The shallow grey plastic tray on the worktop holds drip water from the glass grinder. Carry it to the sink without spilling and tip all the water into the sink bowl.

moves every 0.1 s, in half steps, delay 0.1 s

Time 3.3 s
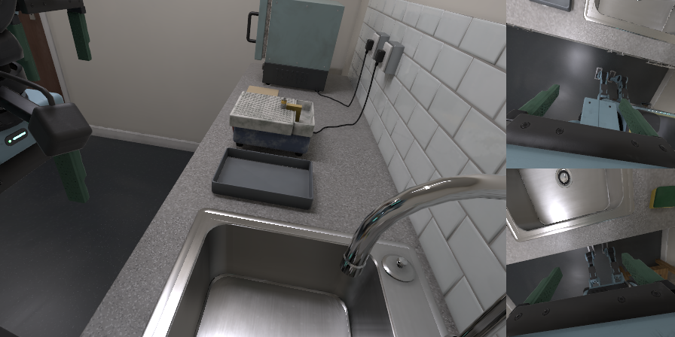C535 R454561297500600499486499401110e437519222 L427540365501600500485500401110e379506421

hold
L502500501498502499500
L504500501497502497496
L511502506491508489500
L522504509483516482493
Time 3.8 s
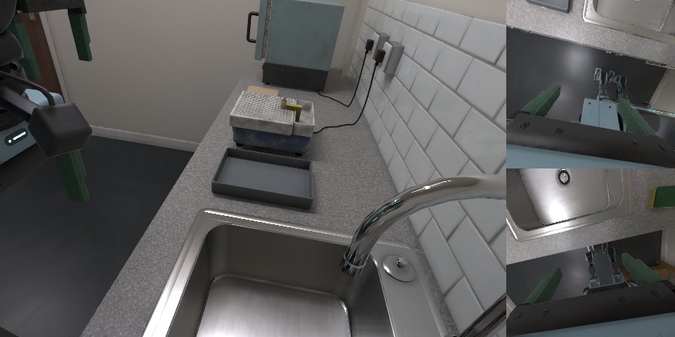C535 R454561297500600499486499401110e437519222 L428540365503600498484499401106e379507422

L540510519471524472500
L558516529463526465489e536626580
L558522529467520471500e538622565
L548522521478508483500e536592539
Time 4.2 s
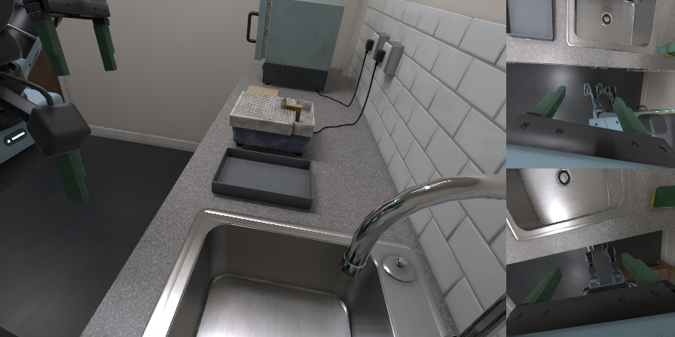C535 R454561297500600499486499401110e437519222 L438543370521594474465482408088e384525435

L541522517486500491500
L538522518488498492500
L537524522488496492500
L539526523490494497490
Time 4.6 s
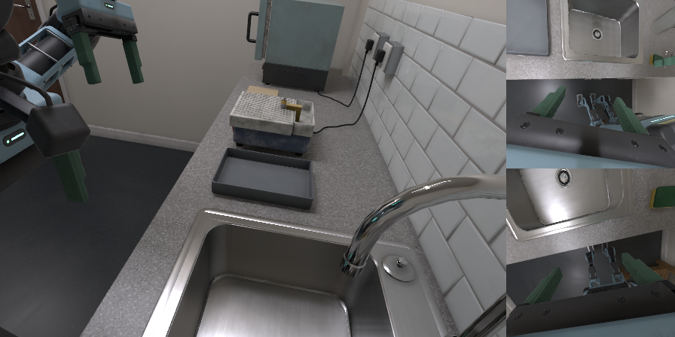C535 R453561297500600499486499401110e437519222 L446548374528588463462474411088e393545442

L541532521493486502500e603606484
L543538524494480505500e586600479
L544542526496476507500e552578481
L545546531494472511493e518556489
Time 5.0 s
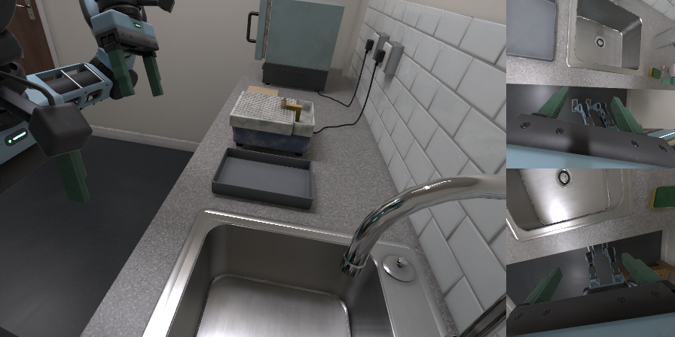C535 R454561297500600499486499401110e437519222 L456555379531586460473468409078e413568440

L554560540495458517500e487536500
L561572546497446524494e465512510
L558574548497440529500e460490515
L553570546495440528494e465474512
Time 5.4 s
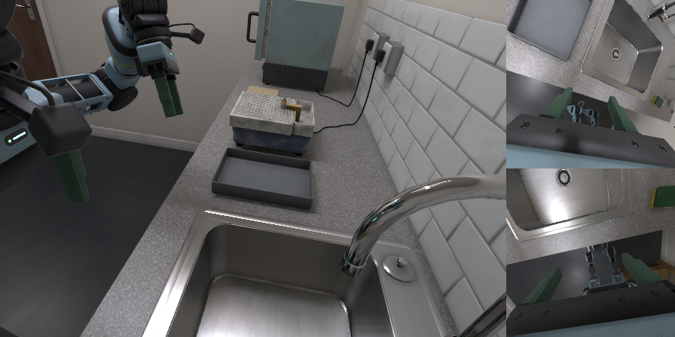C535 R454561297500600499486499401110e437519222 L468568388530589467508463408065e412576440

L546566542495442530500e481478509
L541562542495442530495e490476505
L537564541494442532500e494468505
L534560540494444532496
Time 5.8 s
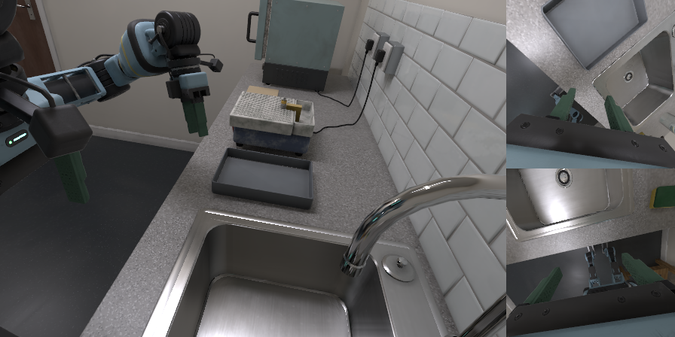C535 R454561297500600499486499401110e438519222 L478582397522594474555466423054e407572442

L530560539494444534500
L527556540492444533500
L525556539492446533500
L522554536490450532500
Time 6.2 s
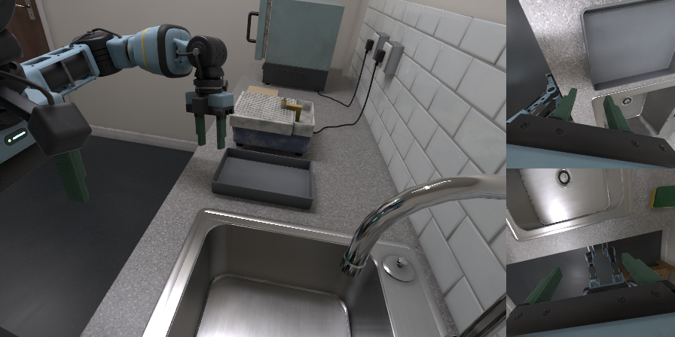C535 R454561297500600499486499401110e437519222 L484595406508596475587481455050e406555442

L520544531491458529500
L514532523491468522500
L508518513493480515500
L504508508498490508500
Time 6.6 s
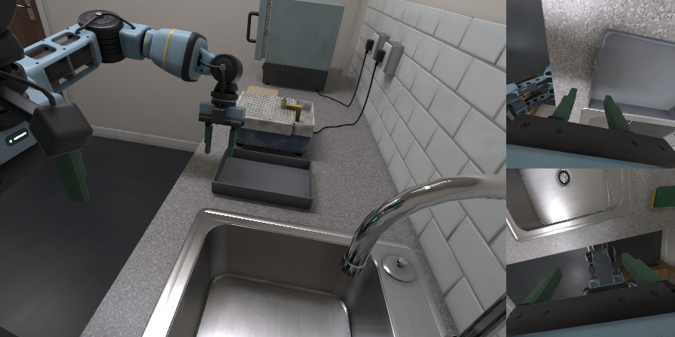C535 R454561297500600499486499401110e438519222 L488604411496595468598498483050e413543438

hold
hold
L501508498498500499495
L499518497496500501490
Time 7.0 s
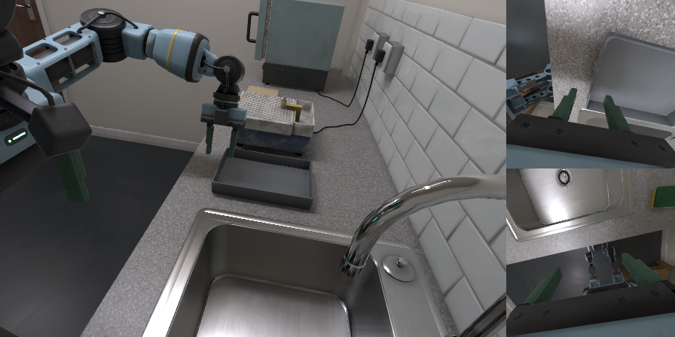C535 R454561297500600499486499401110e437519222 L488605412495595468599500485049e415542437

L499534496487500500500
L500548492480500502495
L500552494485500502500
L501544498494500500495
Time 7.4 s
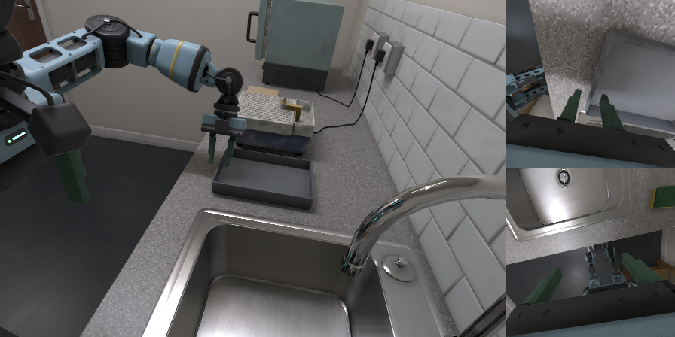C535 R454561297500600499486499401110e438519222 L488613411494591459599500485035e416546437

L500528500
L500514500
hold
hold
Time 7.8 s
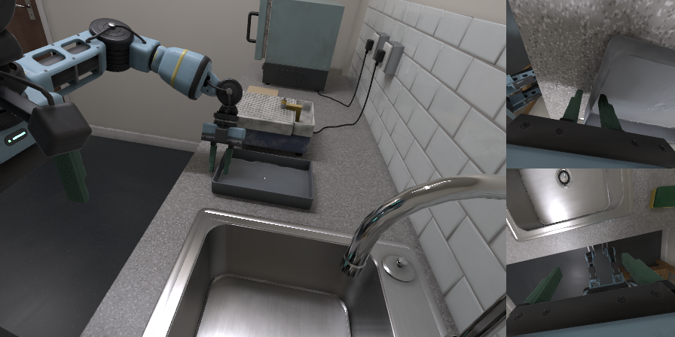C535 R454561297500600499486499401110e437519222 L488619411494590457599500485030e418548437

L500500500500500500470
hold
hold
hold
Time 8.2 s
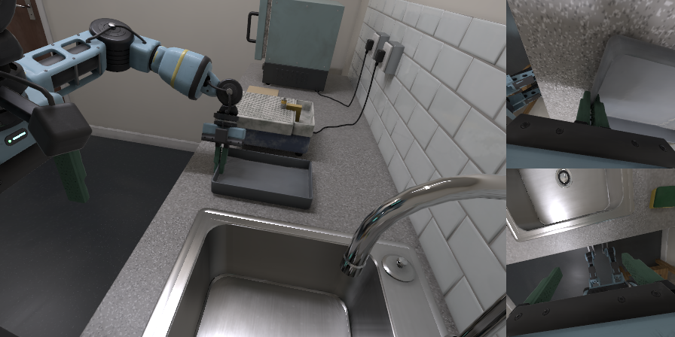C535 R454561297500600499486499401110e437519222 L488618411494590457599500485004e418548437

hold
hold
L500498500
L500494500
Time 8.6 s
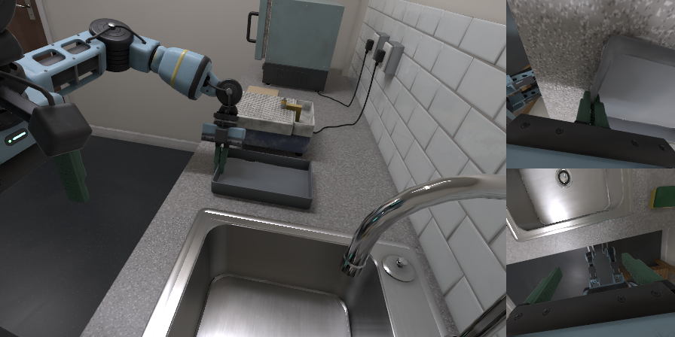C535 R454561297500600499486499401110e437519222 L488618411494590457599499485004e418548437

L500484500501500503500
L501474498503500503500
L504466493504498501500
L510462488503498499500
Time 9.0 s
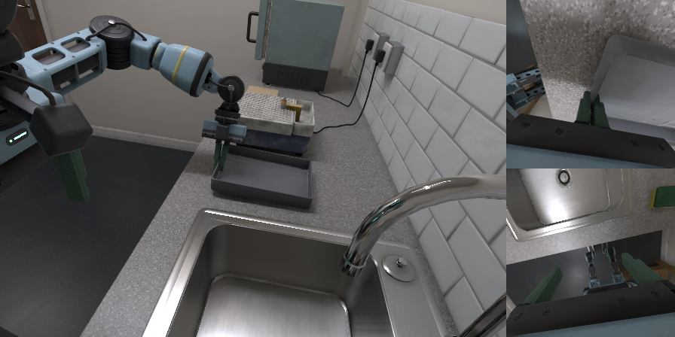C535 R454561297500600499486499401110e437519222 L488615410491591459599503485004e418546437

L515460478501496496500
L523462465502494494500
L535468448500490494500
L544474432496486492500
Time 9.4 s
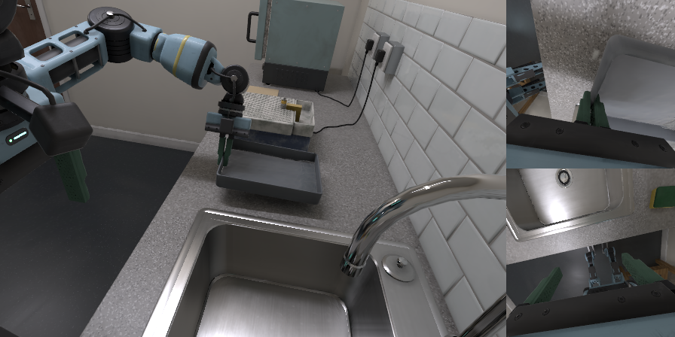C535 R454561297500600499486499401110e438519222 L492607404493592460599503490004e420541434

L552484420496484492500
L559492414496482492500
L562496408496482492500
L563498407498480493500
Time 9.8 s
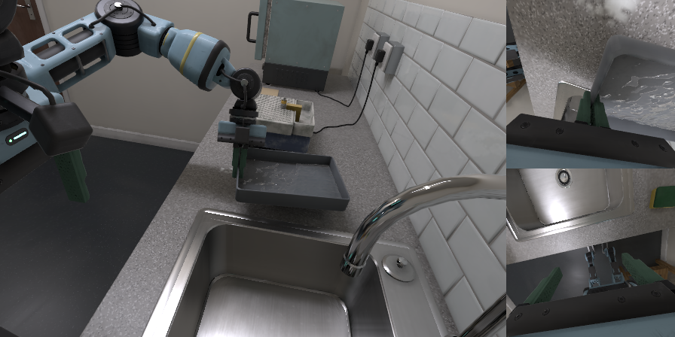C535 R454561297500600499486499401110e438519222 L503605387500591458600501502004e429535427

L565498407498480493500
L565498407498482493500
L564498411496482492500
L560498416496482492500
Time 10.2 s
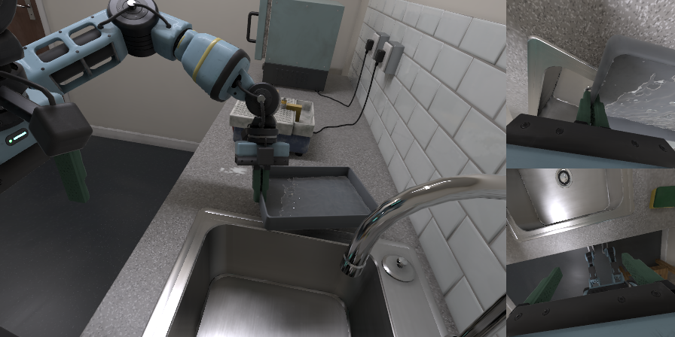C535 R454561297500600499486499401110e438519222 L516605366507590457599500516004e442531415

L553498431496484492500
L545496443498488493500e534512465
L533496460501492496500e526518477
L522496476503494497500e517514486
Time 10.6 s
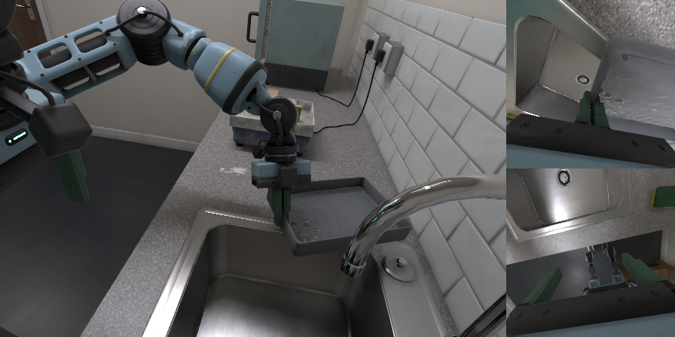C535 R454561297500600499486499401110e437519222 L527605351512589456596500527004e451532404

L512496487505496497500e511508491
L506494495505498497500e506502495
hold
hold
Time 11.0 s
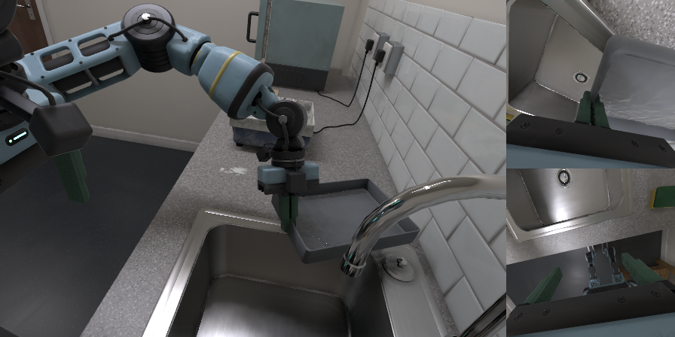C535 R454561297500600499486499401110e437519222 L529605348513590458596500529004e454534401

hold
L500498500503500497500
hold
hold
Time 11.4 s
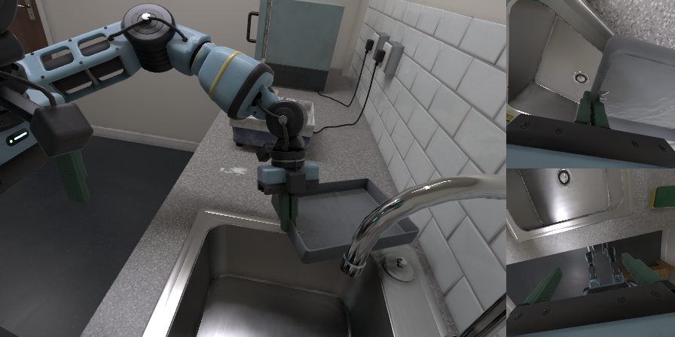C535 R454561297500600499486499401110e438519222 L529605348512590459596500529004e454534401

hold
L501498503
hold
hold
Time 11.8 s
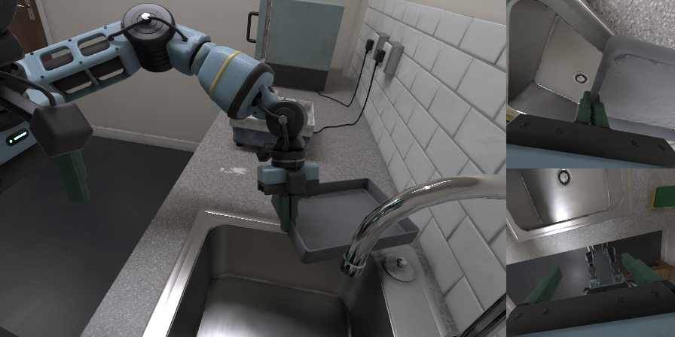C535 R454561297500600499486499401110e438519222 L529605349512590459596500529004e454534401

hold
hold
hold
hold
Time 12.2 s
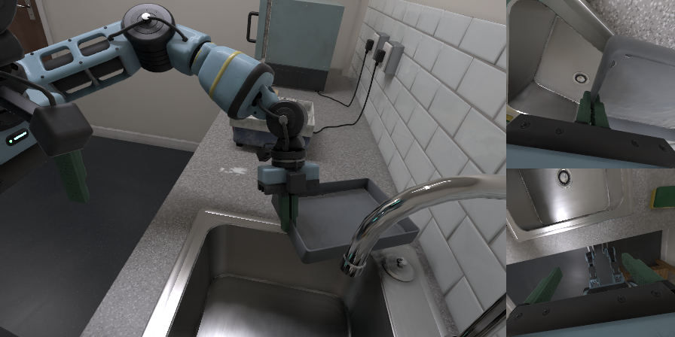C535 R454561297500600499486499401110e437519222 L529605349512590459596500529004e454534401

hold
hold
hold
hold
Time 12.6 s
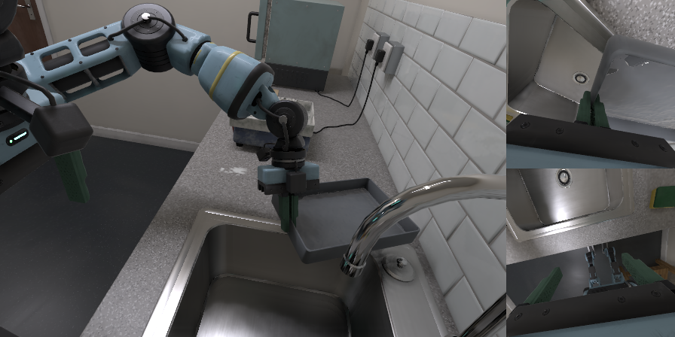C535 R454561297500600499486499401110e437519222 L529605349513590459596500529004e454534401

hold
hold
hold
hold
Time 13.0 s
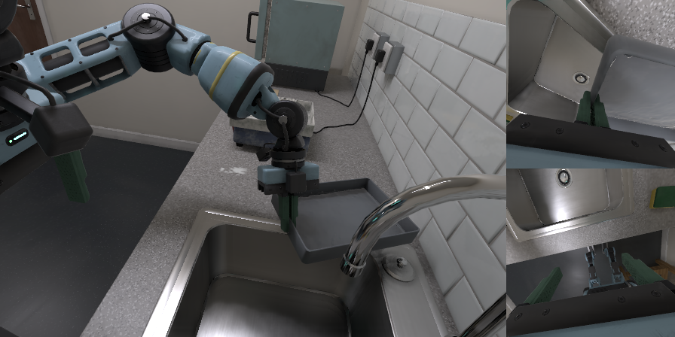C535 R454561297500600499486499401110e437519222 L529605349512590459596500529004e454534401

hold
hold
hold
hold
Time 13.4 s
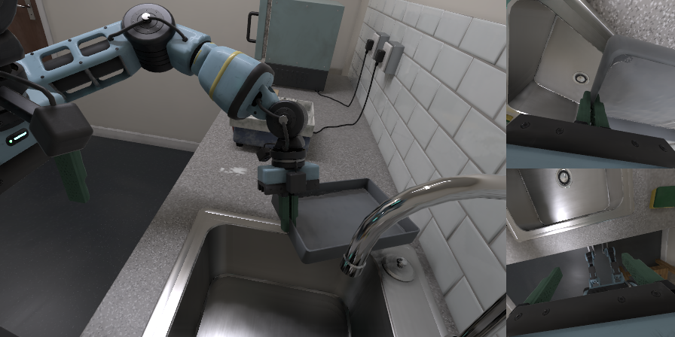C535 R454561297500600499486499401110e437519222 L529605349512590459596500529004e454534401

hold
hold
hold
hold
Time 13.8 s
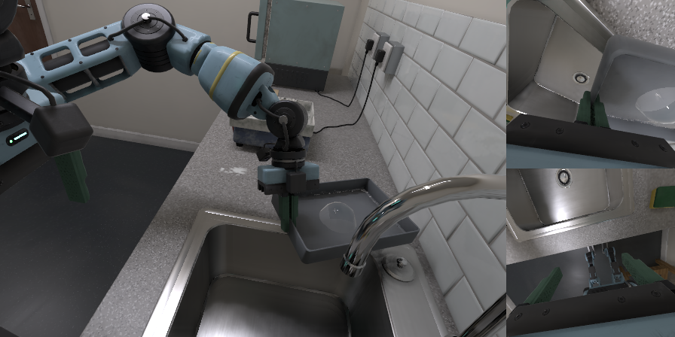C535 R454561297500600499486499401110e437519222 L529605349512590459596500529004e454534401

hold
hold
hold
hold
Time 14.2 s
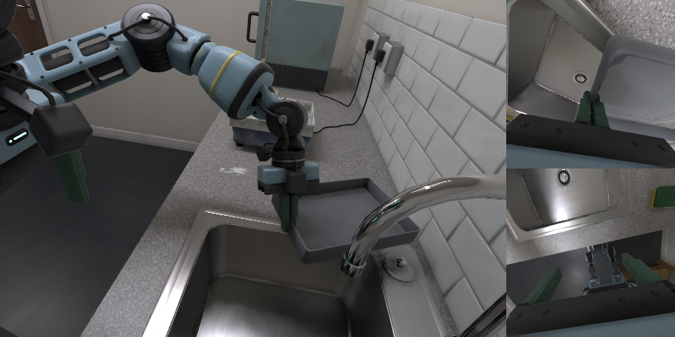C535 R454561297500600499486499401110e437519222 L529605349513590459596500529004e454534401

hold
hold
hold
hold
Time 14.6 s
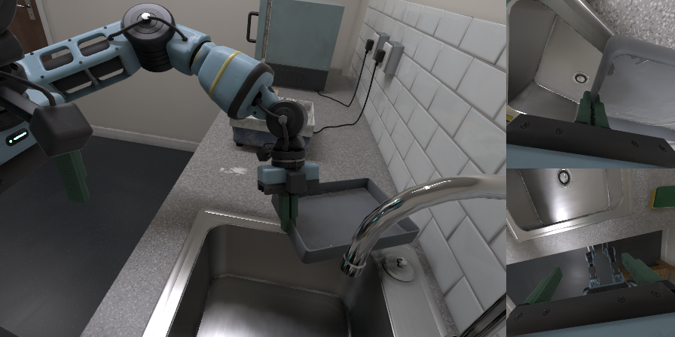C535 R454561297500600499486499401110e437519222 L529605349512590459596500529004e454534401

L502496501502500494500
L501496503504500493500e498500506
L501492503512500489500e498498506
L501490503517500485500e494490505
